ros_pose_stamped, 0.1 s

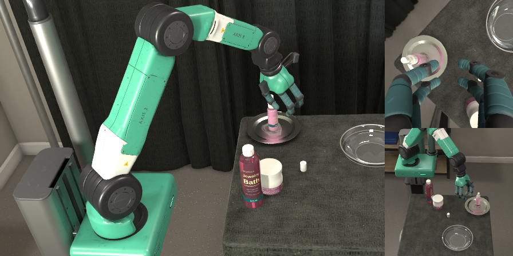R 455 413 152, 21 24 -95, 72 -69 -1, 33, tips 18 -25 147, 18 24 146, -18 24 146, -18 -24 146. Camera 521 -832 1001, -22 78 -58, 97 17 -15
pose: {position: {x: 0.4547, y: 0.4126, z: 0.1521}, orientation: {x: -0.907, y: -0.388, z: -0.145, w: 0.068}}
gripper: {position: 0.0325}
thumb: {thumb_x: 0.0184, thumb_y: -0.0246, thumb_z: 0.1469}
index: {index_x: 0.0184, index_y: 0.0239, index_z: 0.1463}
middle: {middle_x: -0.0184, middle_y: 0.0239, middle_z: 0.1464}
ring: {ring_x: -0.0184, ring_y: -0.0239, ring_z: 0.1465}

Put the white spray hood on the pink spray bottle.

pose: {position: {x: 0.4826, y: 0.3641, z: 0.1376}, orientation: {x: -0.925, y: -0.346, z: -0.148, w: 0.056}}
gripper: {position: 0.0339}
thumb: {thumb_x: 0.0184, thumb_y: -0.0249, thumb_z: 0.1471}
index: {index_x: 0.0184, index_y: 0.0251, index_z: 0.1466}
middle: {middle_x: -0.0184, middle_y: 0.0250, middle_z: 0.1467}
ring: {ring_x: -0.0184, ring_y: -0.0252, ring_z: 0.1468}
